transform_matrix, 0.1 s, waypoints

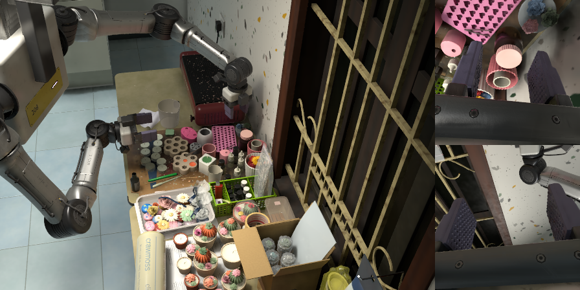R 336 176 189, 88 47 0, -47 88 0, 81. L 588 382 145, 1 0 -100, 71 71 1, 52. Base. Camera 792 -1059 1279, -14 73 -67, 98 21 3
right matrix: -0.002 -0.466 0.885 0.336 -0.001 0.885 0.466 0.176 -1.000 0.000 -0.002 0.189; gripper: 0.081
left matrix: -0.709 0.706 0.010 0.588 0.706 0.709 0.005 0.382 -0.003 0.010 -1.000 0.145; gripper: 0.052
base: 0.000 0.000 0.000

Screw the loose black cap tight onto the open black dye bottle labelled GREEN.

right matrix: -0.001 -0.458 0.889 0.306 0.003 0.889 0.458 0.141 -1.000 0.003 0.001 0.182; gripper: 0.077
left matrix: -0.892 0.452 0.000 0.529 0.452 0.892 -0.002 0.413 -0.001 -0.002 -1.000 0.151; gripper: 0.049
